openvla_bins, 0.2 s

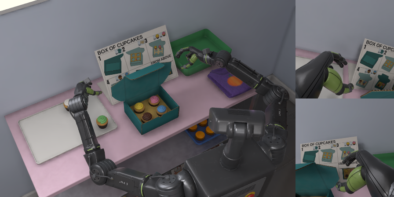R 162 -183 1782, -77 47 44, -24 -85 47, 56, tips 15 11 124, 24 82 125, 6 83 125, -10 40 66, -22 39 60. L -251 -45 1692, 56 -5 83, 74 47 -48, 56, tips 15 -11 124, 24 -83 125, 7 -82 125, -10 -40 67, -21 -39 60. Base. Camera 1422, -1 -68 -74

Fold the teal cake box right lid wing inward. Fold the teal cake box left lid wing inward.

123 112 151 103 122 127 149 128 128 128 128 128 128 128 128 128 128 128 128 128 128 128 128 128 128 128 128 128 149 128 128 128 128 128 128 128 128 128 128 128 128 128 128 128 128 128 128
